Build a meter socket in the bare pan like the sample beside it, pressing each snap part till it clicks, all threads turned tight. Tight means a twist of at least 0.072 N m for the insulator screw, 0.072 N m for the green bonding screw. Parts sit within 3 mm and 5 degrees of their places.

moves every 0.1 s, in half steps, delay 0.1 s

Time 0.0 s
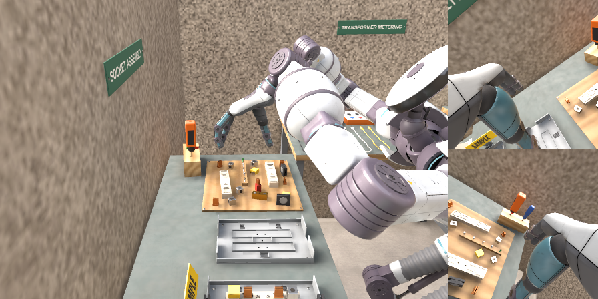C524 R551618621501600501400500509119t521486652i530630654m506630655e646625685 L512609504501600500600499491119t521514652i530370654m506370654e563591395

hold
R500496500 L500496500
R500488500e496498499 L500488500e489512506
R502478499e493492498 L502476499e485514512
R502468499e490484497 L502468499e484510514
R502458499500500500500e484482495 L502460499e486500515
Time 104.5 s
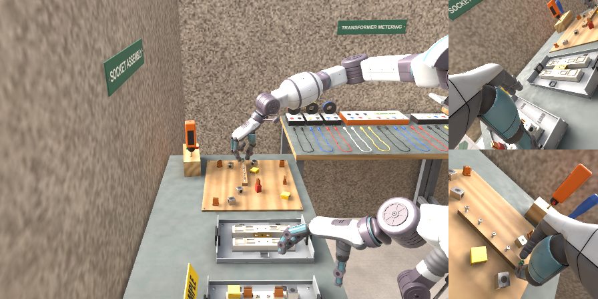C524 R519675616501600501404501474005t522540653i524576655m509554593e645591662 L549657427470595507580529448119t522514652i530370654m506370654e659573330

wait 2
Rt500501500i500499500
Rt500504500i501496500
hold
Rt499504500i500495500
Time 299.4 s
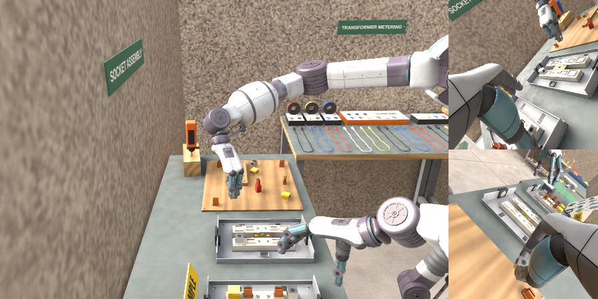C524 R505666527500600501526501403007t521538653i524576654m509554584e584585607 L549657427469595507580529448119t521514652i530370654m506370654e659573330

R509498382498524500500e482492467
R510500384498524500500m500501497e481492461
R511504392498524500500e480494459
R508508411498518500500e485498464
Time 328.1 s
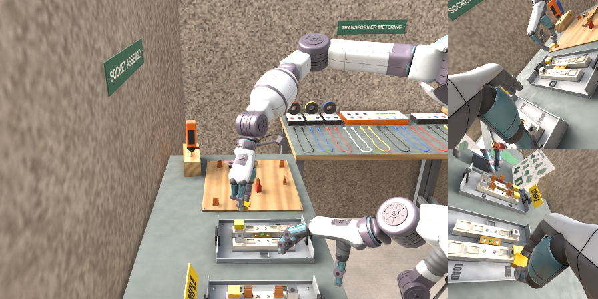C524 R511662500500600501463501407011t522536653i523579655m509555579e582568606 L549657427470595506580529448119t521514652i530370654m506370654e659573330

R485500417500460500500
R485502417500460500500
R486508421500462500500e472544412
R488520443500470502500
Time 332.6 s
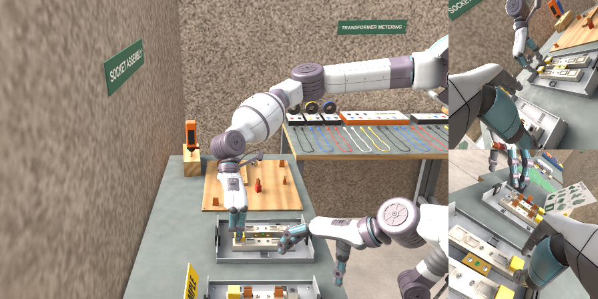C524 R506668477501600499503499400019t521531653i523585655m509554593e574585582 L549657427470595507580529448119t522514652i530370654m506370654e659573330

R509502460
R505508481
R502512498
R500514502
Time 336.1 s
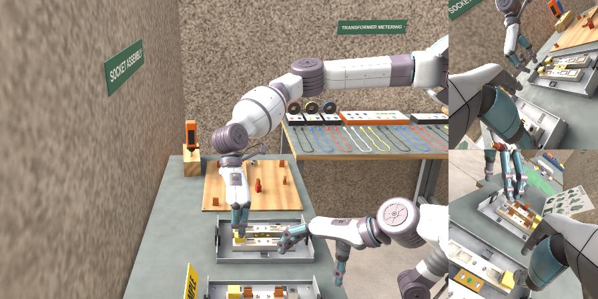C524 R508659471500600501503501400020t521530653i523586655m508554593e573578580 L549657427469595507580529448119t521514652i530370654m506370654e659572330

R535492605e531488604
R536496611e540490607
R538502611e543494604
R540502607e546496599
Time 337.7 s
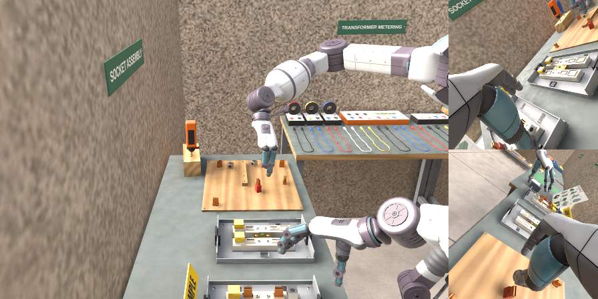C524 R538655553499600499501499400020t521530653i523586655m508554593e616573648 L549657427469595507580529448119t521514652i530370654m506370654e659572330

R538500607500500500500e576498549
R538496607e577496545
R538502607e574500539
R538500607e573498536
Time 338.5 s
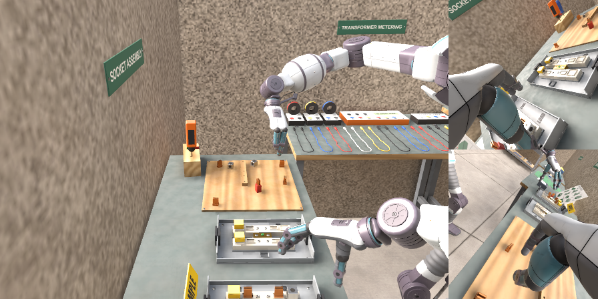C524 R553656595499600499501499400020t521530653i523586655m508554593e647573665 L549657427470595507580529448119t522514652i530370654m506370654e659573330

R524556567
R513560538
R504546513
R501526506
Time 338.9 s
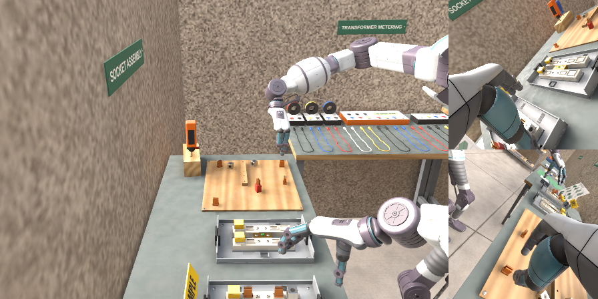C524 R559666610499600498500498400020t521530653i523586655m508554593e654575668 L549657427470595507580529448119t521514652i530370654m506370654e659573330

R500510502
hold
hold
hold
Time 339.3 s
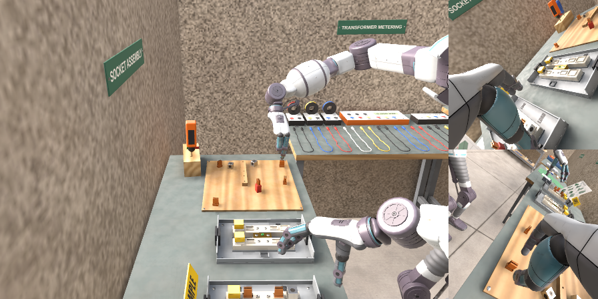C524 R559668611499600499500499400020t521530653i523586655m508554593e654576668 L549657427470595507580529448119t522514652i530370654m506370654e659573330

hold
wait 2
R500498500
hold
R500498500
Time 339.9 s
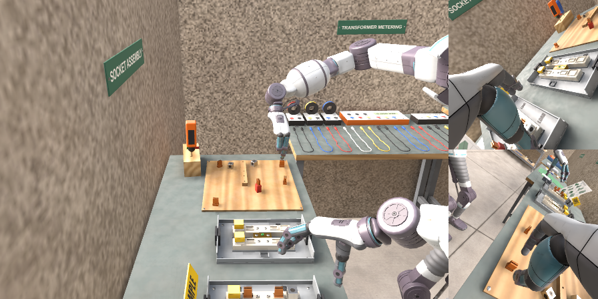C524 R559668611499600499500499400020t521530653i523586655m508554593e654576668 L549657427470595507580529448119t521514652i530370654m506370654e659573330

hold
hold
R505516495502500498500t500503500i500495500
R509530492502502498500t500505500i500494500
R509538494i500493500
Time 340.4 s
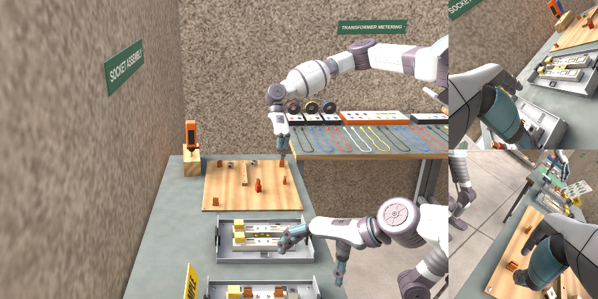C524 R560669610500600499500499400018t522531653i523584655m508554593e654576668 L549657427470595507580529448119t522514652i530370654m506370654e659573330

R504532499t500504500
R500528500t500504500
R500522500i500498500e487502496
R500516500t500501500i501496499m500500499
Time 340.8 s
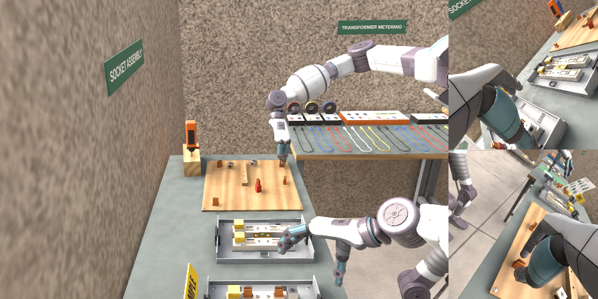C524 R560676610500600499500499400009t522537653i523579655m508554593e652578667 L549657427470595507580529448119t521514652i530370654m506370654e659573330

R500508500t500503499i501494498m501500496
Rt500501500i500501500m501500500
Rm500500501
Ri499503501
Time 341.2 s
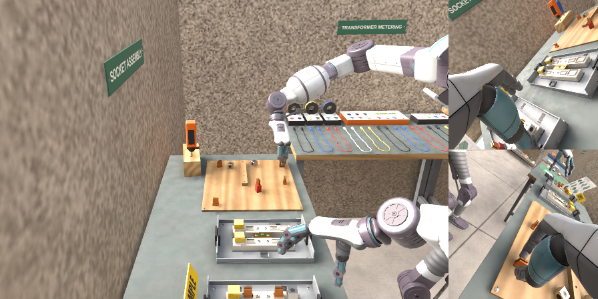C524 R560677610500600499500499400007t522538653i524577655m509554592e652578667 L549657427470595507580529448119t521514652i530370654m506370654e659573330

Ri500501500
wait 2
Rt499503500i500497500
Rt499505500i500496500
Ri500496500
Rt500505500i500495500
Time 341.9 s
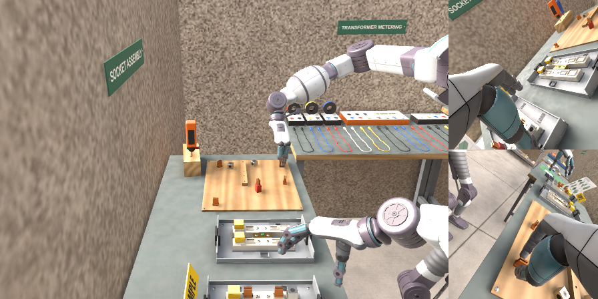C524 R560677610500600499500499400003t521541653i524575655m508555593e652578667 L549657427470595507580529448119t522514652i530370654m506370654e659573330

Rt500504500i500496500
Rt500504500i500495500
Rt500501500i500499500
Rt501504498i501496498m500500499
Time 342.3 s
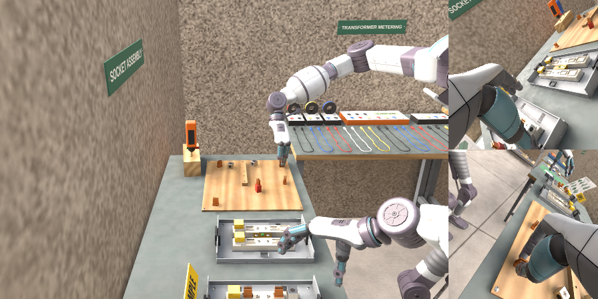C524 R560677610500600499500499400000t521544653i524572655m508555593e652578667 L549657427470595507580529448119t521514652i530370654m506370654e659573330

R500502500t501506498i501494498m500499496
Ri501494498
R500488498i501494498m500500496
R499466496t501506498m500500496
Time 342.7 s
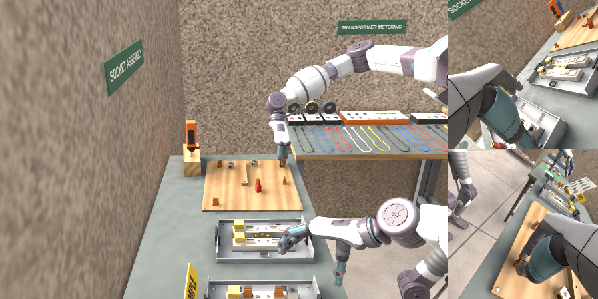C524 R560677610500600499500499400000t521545653i524571655m508554590e652578667 L549657427470595507580529448119t521514652i530370654m506370654e659573330

R492446479m500500496
R483438450m500500496
R476448421e463488488
R467468398t501506499m500500496e442490480
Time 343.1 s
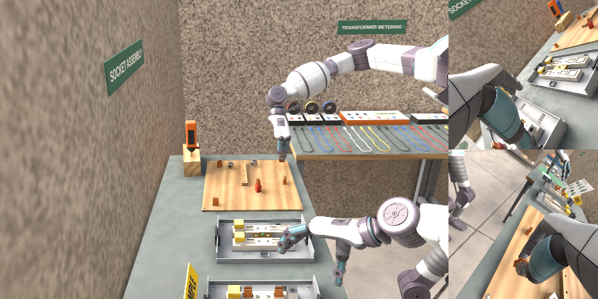C524 R558667604499600500500500400000t521545653i525570654m508554584e650575666 L549657427469595507580529448119t521514652i530370654m506370654e659573330

R464490389e428498472
R461500385e423504467
R461498387500500500500m500501498e424504463
R464498389e422504459
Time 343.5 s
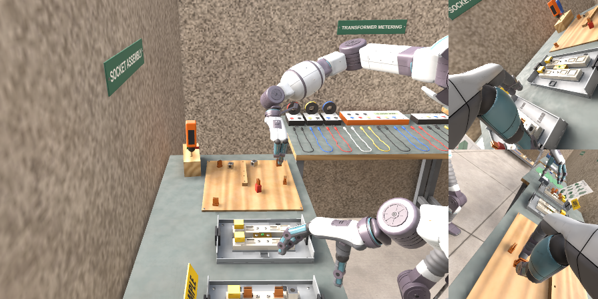C524 R552665585500600500500500400000t521545653i525571654m508554581e639575662 L549657427470595507580529448119t521514652i530370654m506370654e659573330

R465498386e423504455
R465502386e422504451
R461496387e423502447
R463502387e423504443
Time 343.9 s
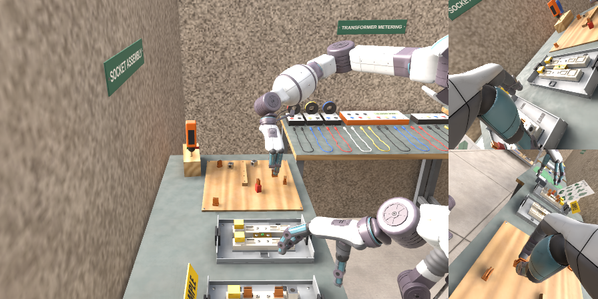C524 R543664559500600500500500400000t521545653i525571655m508555580e619576650 L549656427469595506580529448119t521514652i530370654m506370654e659573330

R463502387e424504441
R463498387e425502434
R464498389e426502430
R464498389e430500425
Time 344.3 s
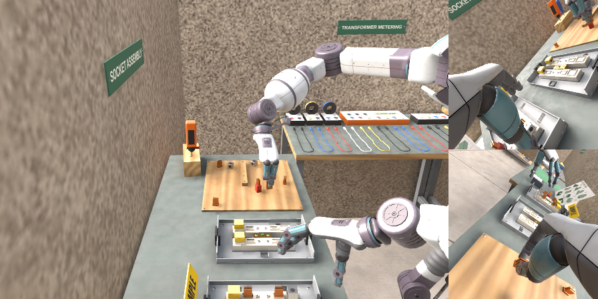C524 R536664537501600500500500400000t521545653i525571655m508555580e604576637 L549657427470595506580529448119t522514652i530370654m506370654e659572330

R466502388e431504421
R463500387500498502500e434504418
R463500387e436504414
R465500386e441504411
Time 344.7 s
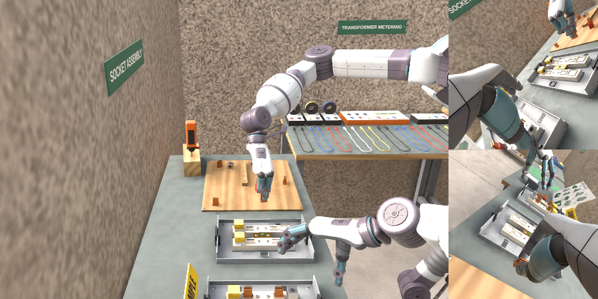C524 R529664517501600501500501400000t521545653i525571655m508555580e593576625 L549657427470595506580529448119t521514652i530370654m506370654e659573330

R464498389e447504408
R466500388e450506405
R466502390e454508405
R467502394e461510405
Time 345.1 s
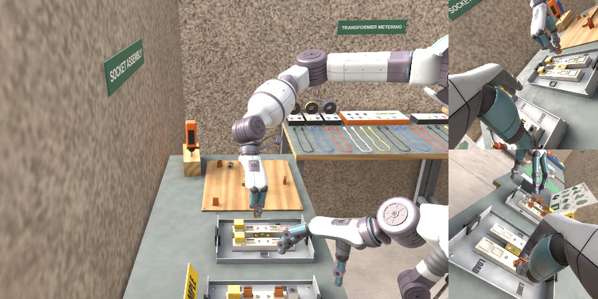C524 R522664495501600501501501400000t521545653i525571655m508555580e582577606 L549657427470595506580529448119t521514652i530370654m506370654e659573330

R473508416e472512422
R485526448e485520448
R494534479e494520477
R497522496
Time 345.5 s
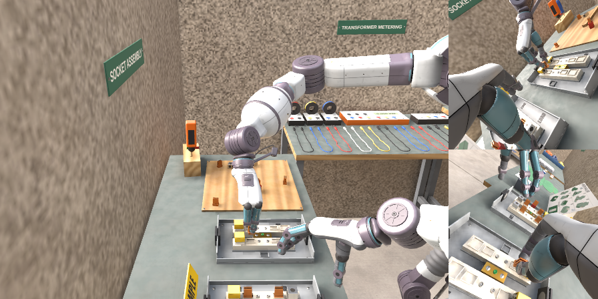C524 R517667478501600501501501400000t521545653i525571655m508555580e576580590 L549657426470595507580529448119t522514652i530370654m506370654e659573330

R498508498
hold
R500502498
hold
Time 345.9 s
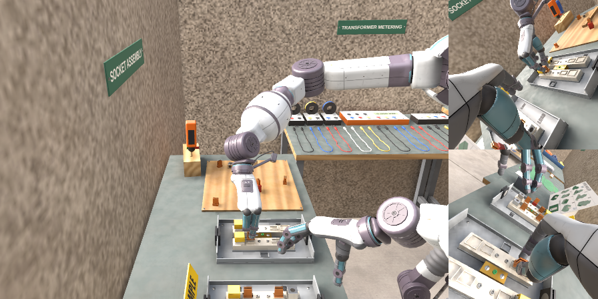C524 R516670477500600501501501400000t521545653i525571655m508555580e575582588 L549657427470595507580529448119t521514652i530370654m506370654e659573330

hold
hold
Rt502506498
hold
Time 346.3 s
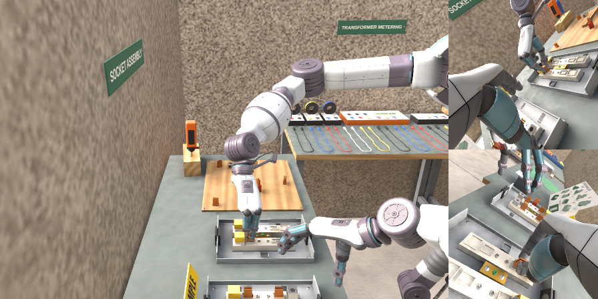C524 R516670477500600501501501400000t521545653i525571655m508555580e575582588 L549657427470595507580529448119t522514652i530370654m506370654e659573330

R502500500500506500500
R502500502500518502500
R502500502501520504500
R500502502500514502500
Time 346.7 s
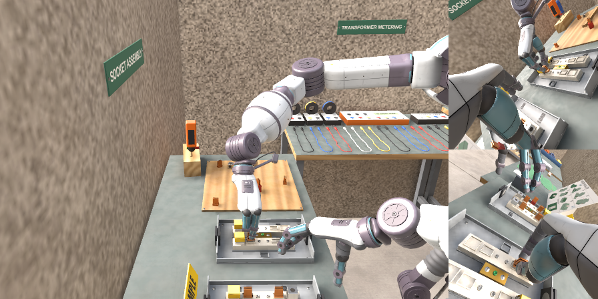C524 R516670477499600501493501400000t522545653i525571655m508555580e576579590 L549657427470595507580529448119t521514652i530370654m506370654e659573330

R500504502
R498506502
R500506500
R500506500
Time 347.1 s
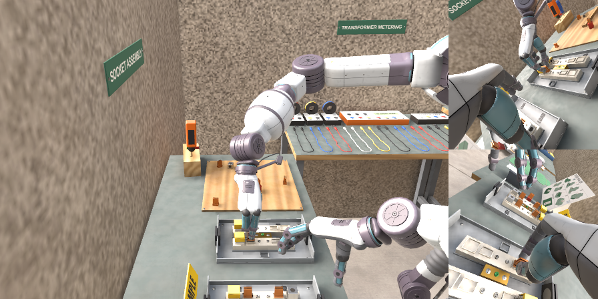C524 R516671477499600501490501401000t522545653i525571655m508555580e576579590 L549657427470595507580529448119t522514652i530370654m506370654e659573330

R500506500
R500506500
R500504500
hold
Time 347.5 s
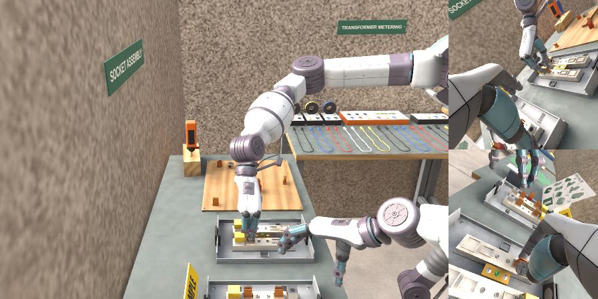C524 R516672477499600501490501401000t522545653i525571655m508555580e576580590 L549657427470595507580529448119t522514652i530370654m506370654e659573330

hold
hold
R500502500498504500500t502509498i501491498m500500501
R500502502496508501500t503520493i503481493m500500502
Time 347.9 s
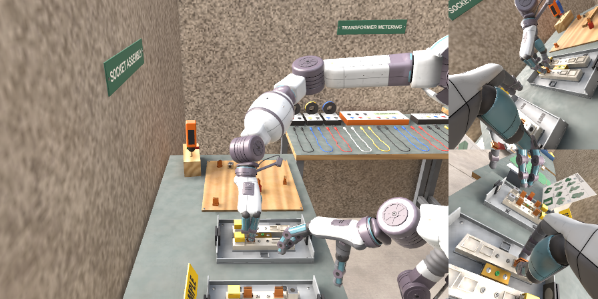C524 R516672477499600501489501401000t522545653i525571655m508555580e576580590 L549657427470595507580529448119t522514652i530370654m506370654e659573330

R500504502t505532486i506469486
R500506502t506535484i507466483m500500499
R500510500
R500514500
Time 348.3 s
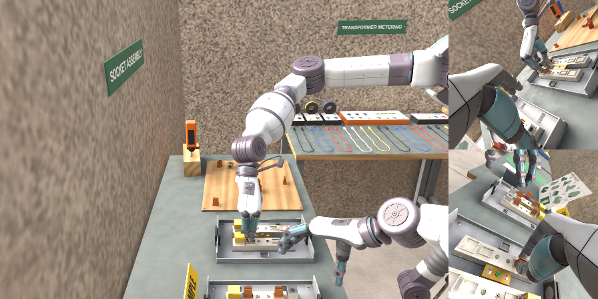C524 R516672477498600499486499401000t521547652i524570655m508555581e576580591 L549657427469595507580529448119t521514652i530370654m506370654e659573330

R500520500m500501498e499504492
R500526500502500498500
R498532500
R500536502t505533485i507465483
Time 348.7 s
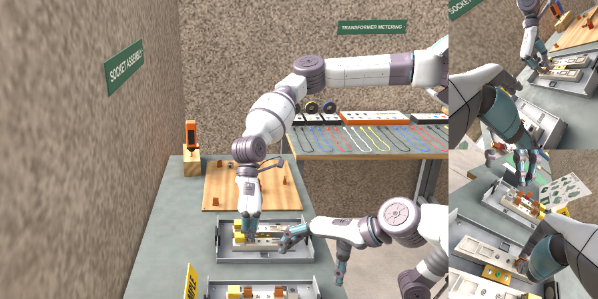C524 R516673477498600499486499401000t521548652i524570655m508556579e576580591 L549656427469595507580529448119t521514652i530370654m506370654e659572330

R500534502
hold
hold
R500524502502500500500
R500514502
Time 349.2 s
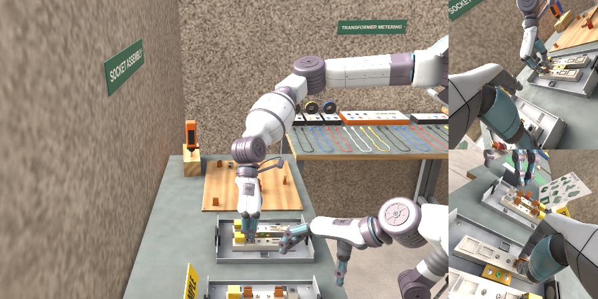C524 R516673477499600499486499401000t521547652i524569654m508556579e576581591 L550657427469595507580529448119t522514652i530370654m506370654e659573330

R498506500
R498500500
R500500500
R500500500
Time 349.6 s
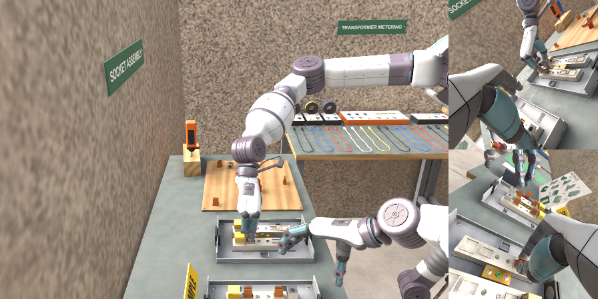C524 R516673477499600499485499401000t521547652i524569655m508556578e576580591 L549657427470595507580529448119t521514652i530370654m506370654e659573330

hold
hold
hold
Rt502518494i503482493
R500498500t499500500i500499500
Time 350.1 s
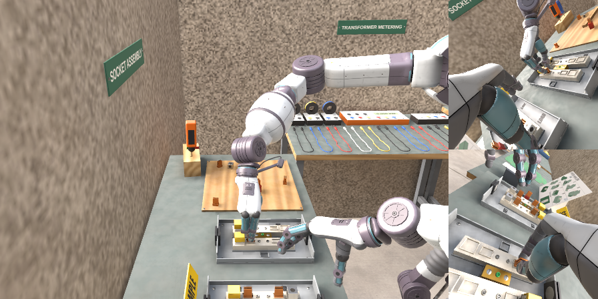C524 R516673477499600499485499401000t521547652i524569655m508556578e576580591 L549657427469595507580529448119t521514652i530370654m506370654e659572330

R500494502t500499500i500501500
R500488502
R500482500t500500499i500500499
R500474500i500500499e498480502
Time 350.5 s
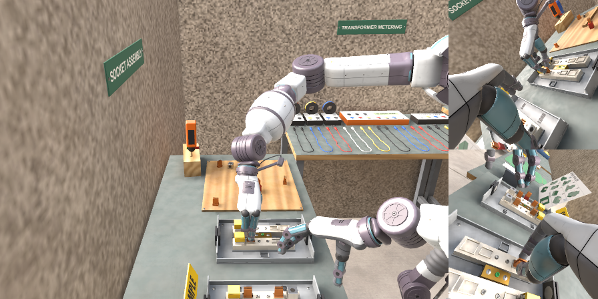C524 R516671477499600500486499401000t520545653i524572655m508556578e576579591 L549657427469595507580529448119t521514652i530370654m506370654e659572330

R500458500t500495500i499504500m500500501e499470504
R497446507t501494501i499507500m500501504e500466512
R484452535i499506500m500498508e507480525
R467472567500500498500m500498510e515498540
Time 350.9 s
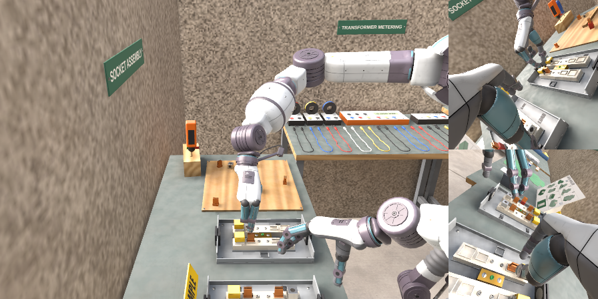C524 R516662478498600500485499401006t521540653i524576655m509557581e576574593 L549657427469595507580529448119t521514652i530370654m506370654e659572330

R456488591500502498500m500499506e519510547
R455498598t500499500m500501504e518516543
R455504598502502498500m500500503e520518541
R454500596m500500503e519514535
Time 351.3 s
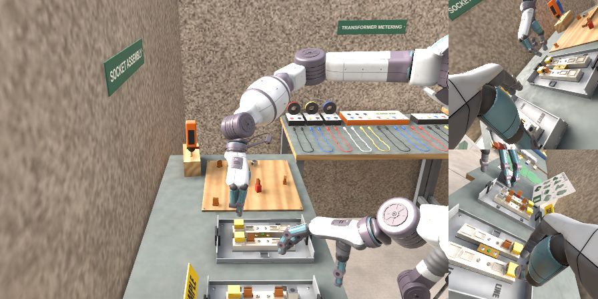C524 R508660496499600499485499401007t521539653i523578655m509555589e579575601 L549657427470595507580529448119t522514652i530370654m506370654e659573330

R454500596e516514530
R455504598m500500502e515514528
R452502596500502498500e512512522
R454502596
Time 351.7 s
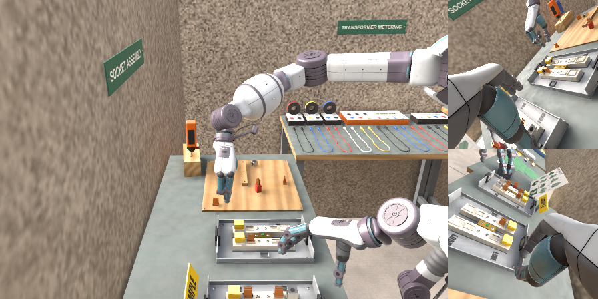C524 R498660515500600500484500401008t521539653i523578655m509555592e583578608 L549657427469595507580529448119t521514652i530370654m506370654e659573330

R454504596
R457510589502502500500
R468530569e502518498
R479544542
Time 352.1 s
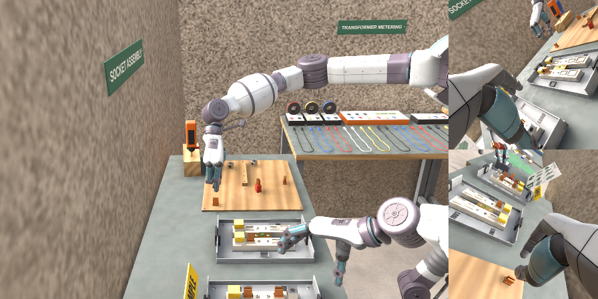C524 R490661533501600500483500401008t521539653i523578655m509554593e585581611 L549657427470595507580529448119t521514652i530370654m506370654e659573330

R489540520
R496524509
R498506502
R500502500
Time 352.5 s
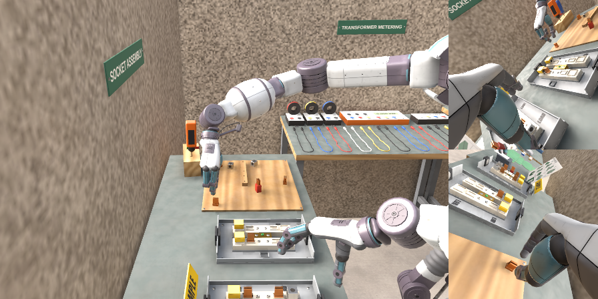C524 R488667538501600500483500401008t521539653i523578655m509554593e585585610 L549657427470595507580529448119t521514652i530370654m506370654e659573330

hold
hold
hold
R505518493502500500500
R510532488502498500500
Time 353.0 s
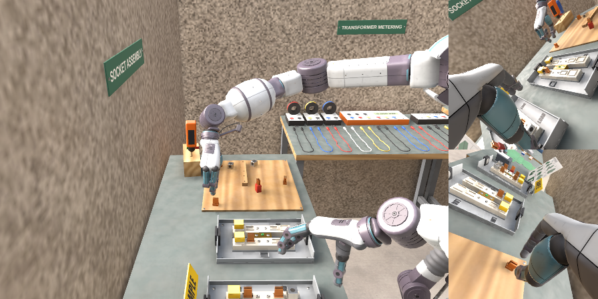C524 R488668538501600500483500402008t521539653i523578655m509554593e585585609 L549657427470595507580529448119t521514652i530370654m506370654e659573330

R510542488
R501536496
R498528500e499510492
R500524500
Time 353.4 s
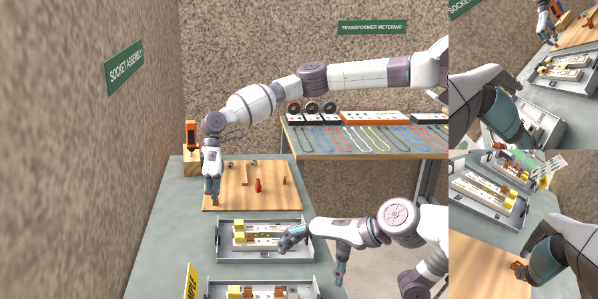C524 R489674536501600501484501401008t521539653i523578655m509554593e585589608 L549657427470595507580529448119t521514652i530370654m506370654e659573330

R500514500
R500510500
hold
hold
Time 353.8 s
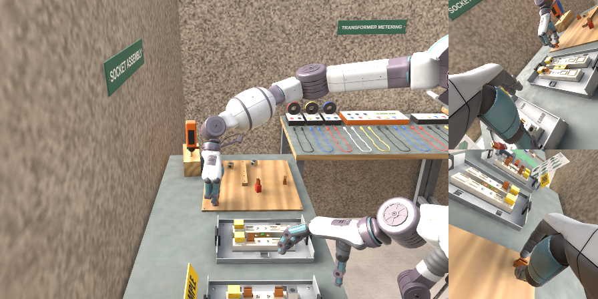C524 R489678536501600501484501401008t521539653i523578655m509554593e584590607 L549657427470595507580529448119t521514652i530370654m506370654e659573330

hold
Rt500501500
Rt500505500i500496500
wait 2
Rt500504500i500496500
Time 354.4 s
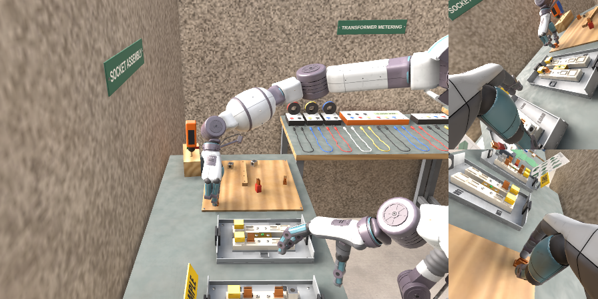C524 R489678536501600501484501401003t521542653i524576655m509554593e584590607 L549657427470595507580529448119t521514652i530370654m506370654e659573330

Rt500504500i500496500
Rt500504500i501496500
Rt500500499i500499500
Rt500503499i500497499m500500499
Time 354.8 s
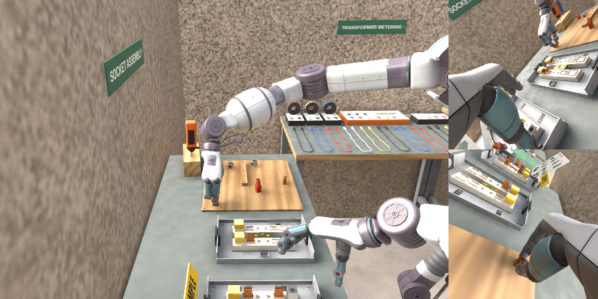C524 R489678536501600501484501401000t521545654i524572655m509555593e584590607 L549657427470595507580529448119t521514652i530370654m506370654e659573330

Rt501506498i501494498m500499496
R502498500
R502478500m500500496
R503456495500498500500m500500496
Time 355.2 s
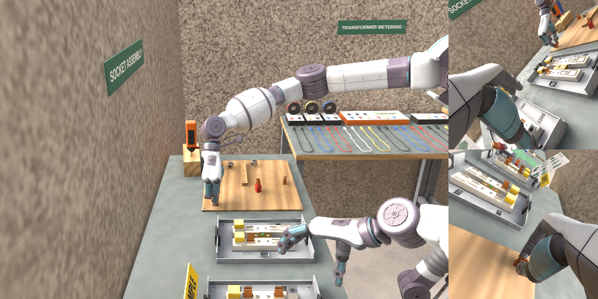C524 R489678536501600501484501401000t521546653i524571655m509554590e584590607 L549657427470595507580529448119t521514652i530370654m506370654e659573330

R514434477500496500500m500500496e501460514
R530432454500492500500m500500496e498454513
R544442431500490500500e497458509
R556464415500490500500m500500496e496472499
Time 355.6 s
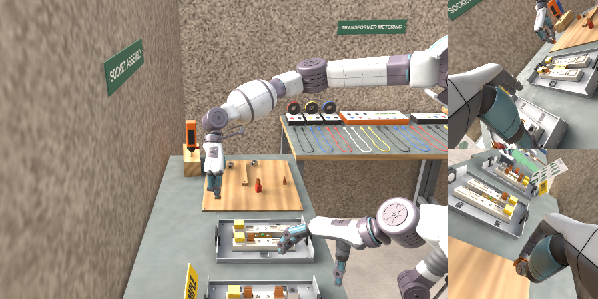C524 R492667532501600501486501401000t521546653i524571655m509554585e584584610 L549657427470595507580529448119t521514652i530370654m506370654e659573330

R562486405500490500500e494484491
R560494404500492500500e491488485
R562502403500492498500m500501498e488494480
R562504405498490498500e486494476
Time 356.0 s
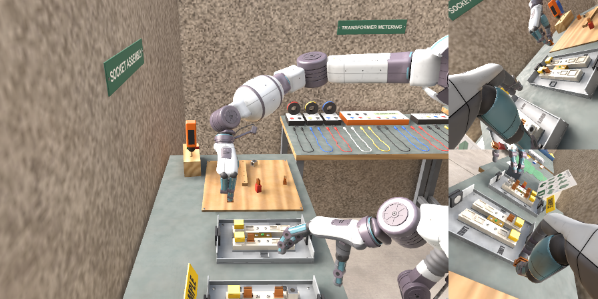C524 R505662512500600502493502400000t521546653i524571655m509554581e583579607 L549657427470595507580529448119t522514652i530370654m506370654e659573330

R557504410498490500500
R551514422498492500500
R534530449500494500500
R516538477
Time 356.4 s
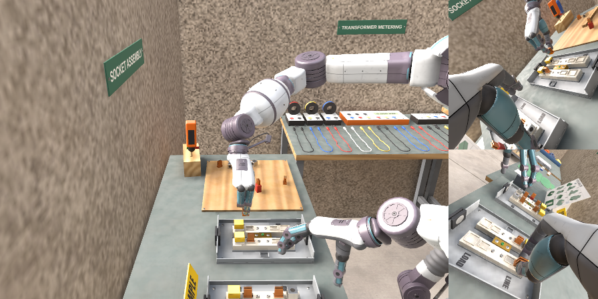C524 R514664496500600501499501400000t521546653i524571655m509555580e580578603 L549657427470595507580529448119t521514652i530370654m506370654e659573330

R503530493
R502518500
R500506500
hold
